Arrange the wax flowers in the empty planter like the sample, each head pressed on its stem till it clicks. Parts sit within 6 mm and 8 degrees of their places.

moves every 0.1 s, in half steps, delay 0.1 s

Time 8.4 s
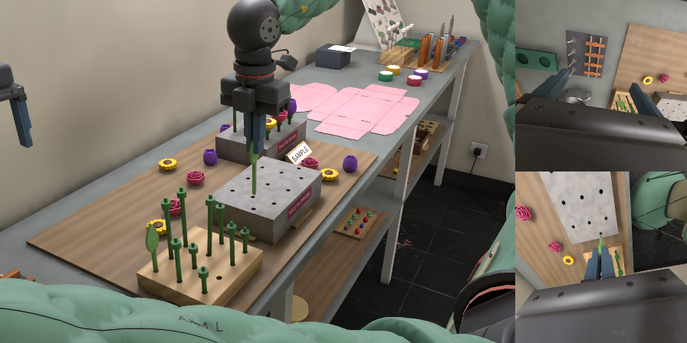C528 R499591446500600500586500450004e602494507 L404576406500600500557500582110e445541288

R503496499
hold
hold
R503498499
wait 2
R502508501e483504499
R502520501e478506501
R502530501e474510503
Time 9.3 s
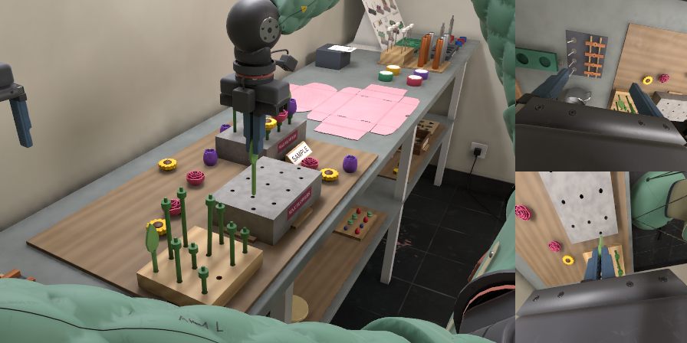C528 R499592446500600500586500450004e601493507 L404576406500600500557500582110e445541288

R502532501e473512505
R502526501
R502518501
R503518499
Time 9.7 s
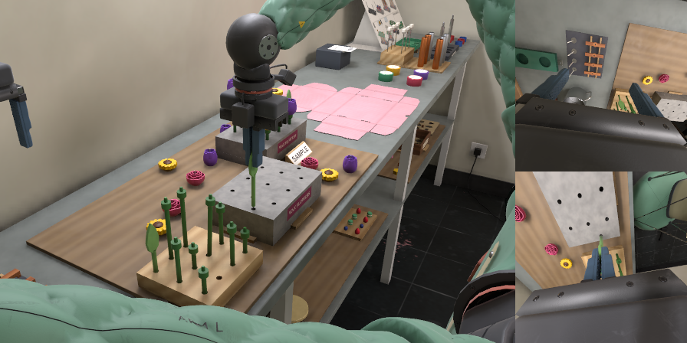C528 R499598446500600500586500450004e599494507 L403576406500600500557500582110e445541288

R503522499
R503532499499498502500
R503540499e467514504
R503534499e471510502
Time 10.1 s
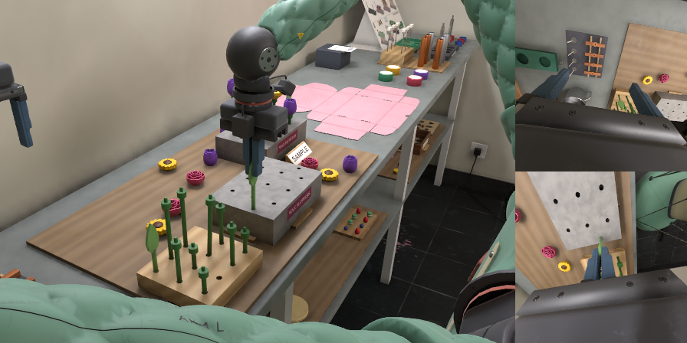C528 R499605446500600500587500450004e595496508 L404576406500600500557500582110e445541288

R503522499e475510501
hold
R503500499
hold
